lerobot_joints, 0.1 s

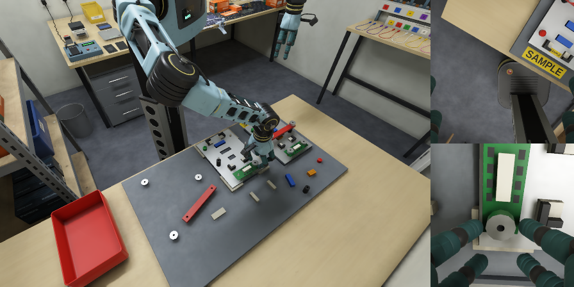R joints 72 40 -111 82 81 -52 -108, 484 -213 65, 3 7 -100, -90 43 0, 30, tips 18 -24 131, 19 22 131, -19 22 131, -19 -22 131. L joints 96 52 -97 113 -87 87 -29, 436 183 315, 0 0 -100, 0 -100 0, 112, tips 19 66 131, 19 -66 131, -19 -66 131, -19 66 131. Torso joints 867. Base. Camera 550 -733 716, -29 60 -75, 91 42 -1
{"right_j1.pos": 72.3, "right_j2.pos": 40.3, "right_j3.pos": -110.8, "right_j4.pos": 81.7, "right_j5.pos": 81.0, "right_j6.pos": -52.3, "right_j7.pos": -108.4, "right_grip.pos": 27, "right_thumb_x.pos": 18.2, "right_thumb_y.pos": -24.1, "right_thumb_z.pos": 130.6, "right_index_x.pos": 18.6, "right_index_y.pos": 22.0, "right_index_z.pos": 130.8, "right_middle_x.pos": -18.6, "right_middle_y.pos": 21.6, "right_middle_z.pos": 131.3, "right_ring_x.pos": -18.6, "right_ring_y.pos": -21.7, "right_ring_z.pos": 131.1, "left_j1.pos": 96.1, "left_j2.pos": 52.0, "left_j3.pos": -96.6, "left_j4.pos": 113.2, "left_j5.pos": -87.3, "left_j6.pos": 86.8, "left_j7.pos": -29.0, "left_grip.pos": 100, "left_thumb_x.pos": 18.6, "left_thumb_y.pos": 66.1, "left_thumb_z.pos": 131.0, "left_index_x.pos": 18.6, "left_index_y.pos": -66.2, "left_index_z.pos": 131.0, "left_middle_x.pos": -18.6, "left_middle_y.pos": -66.2, "left_middle_z.pos": 131.0, "left_ring_x.pos": -18.6, "left_ring_y.pos": 66.2, "left_ring_z.pos": 131.0, "t1.pos": 866.9, "forward.pos": 0.0, "left.pos": 0.0, "turn_left.pos": 0.0}

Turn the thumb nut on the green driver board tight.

{"right_j1.pos": 72.0, "right_j2.pos": 40.3, "right_j3.pos": -110.4, "right_j4.pos": 81.2, "right_j5.pos": 83.0, "right_j6.pos": -52.8, "right_j7.pos": -125.8, "right_grip.pos": 19, "right_thumb_x.pos": 18.2, "right_thumb_y.pos": -20.2, "right_thumb_z.pos": 131.6, "right_index_x.pos": 18.6, "right_index_y.pos": 17.8, "right_index_z.pos": 131.0, "right_middle_x.pos": -18.6, "right_middle_y.pos": 15.6, "right_middle_z.pos": 131.2, "right_ring_x.pos": -18.6, "right_ring_y.pos": -16.7, "right_ring_z.pos": 131.0, "left_j1.pos": 96.1, "left_j2.pos": 51.9, "left_j3.pos": -96.7, "left_j4.pos": 113.2, "left_j5.pos": -87.3, "left_j6.pos": 86.8, "left_j7.pos": -29.0, "left_grip.pos": 100, "left_thumb_x.pos": 18.6, "left_thumb_y.pos": 66.1, "left_thumb_z.pos": 131.0, "left_index_x.pos": 18.6, "left_index_y.pos": -66.2, "left_index_z.pos": 131.0, "left_middle_x.pos": -18.6, "left_middle_y.pos": -66.2, "left_middle_z.pos": 131.0, "left_ring_x.pos": -18.6, "left_ring_y.pos": 66.2, "left_ring_z.pos": 131.0, "t1.pos": 866.9, "forward.pos": 0.0, "left.pos": 0.0, "turn_left.pos": 0.0}
